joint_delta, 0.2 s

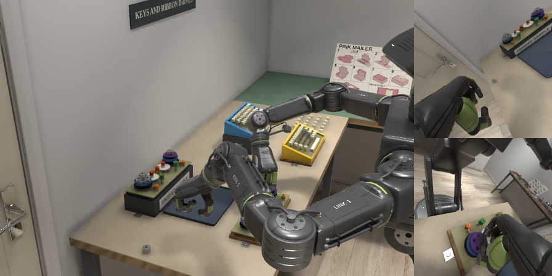R joints 82 41 -96 85 123 -75 -90, 437 -153 888, -1 0 -100, -57 82 0, 9, tips 14 29 107, 18 63 108, 6 44 64, -9 41 58, -21 40 52. L joints 85 60 -81 112 60 -73 56, 517 256 1001, 0 -1 -100, -100 -2 0, 11, tips 17 -28 106, 18 -66 108, 6 -43 74, -10 -40 66, -21 -39 59. Torso joints 423. Base. Camera 66 1184 1687, 37 -83 -41, -91 -41 0

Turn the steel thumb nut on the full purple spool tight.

R497542496550486586608491t507520489i504480487m500501498r499501499l500500500 L498501499502498501502501t500501500i500500500m500500500r500500500l501500500 T502
